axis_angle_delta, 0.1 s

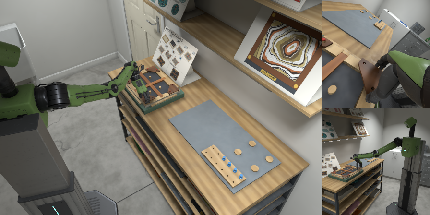R 415 -586 86, 2 -1 -100, -95 -31 -2, 78, tips 15 1 124, 24 94 125, 6 94 125, -11 43 55. Base. Camera -939 -471 1294, 71 -12 -70, -22 -97 -6

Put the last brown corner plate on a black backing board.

position: 0.0 0.0 -0.3; rotation: -0.42 -0.87 0.26 0.1; gripper: 6.4; thumb: 0.0 1.3 0.0; index: 0.0 -0.6 0.1; middle: 0.0 -0.7 0.0; ring: 0.0 0.0 0.0
base: 0.0 0.0 0.0
